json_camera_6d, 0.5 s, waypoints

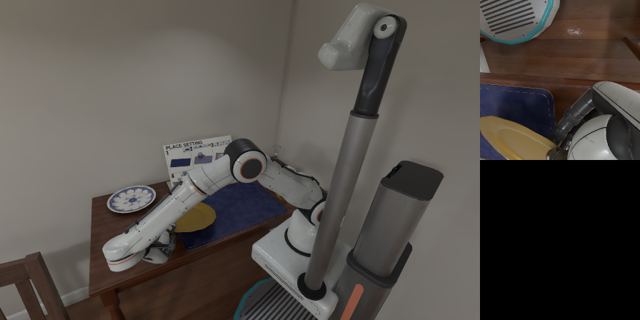R -271 282 885, 13 -36 92, -6 93 37, 0, tips 22 53 176, 30 73 177, 6 74 176, -18 70 172, -38 73 155. Base. Camera 770, 4 -89 -46
{"arm": {"position": [-0.271, 0.282, 0.885], "rotation": [0.989, 0.107, -0.098, -0.064, 0.927, 0.369], "gripper": 0.000, "thumb": [0.022, 0.053, 0.176], "index": [0.030, 0.073, 0.177], "middle": [0.006, 0.074, 0.176], "ring": [-0.018, 0.070, 0.172], "little": [-0.038, 0.073, 0.155]}, "base": [0.000, 0.000, 0.000]}

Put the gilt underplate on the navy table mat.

{"arm": {"position": [-0.209, 0.233, 1.011], "rotation": [0.732, 0.349, -0.585, -0.118, 0.911, 0.396], "gripper": 0.000, "thumb": [0.025, 0.081, 0.165], "index": [0.029, 0.060, 0.171], "middle": [0.006, 0.068, 0.174], "ring": [-0.018, 0.070, 0.172], "little": [-0.038, 0.073, 0.155]}, "base": [0.000, 0.000, 0.000]}
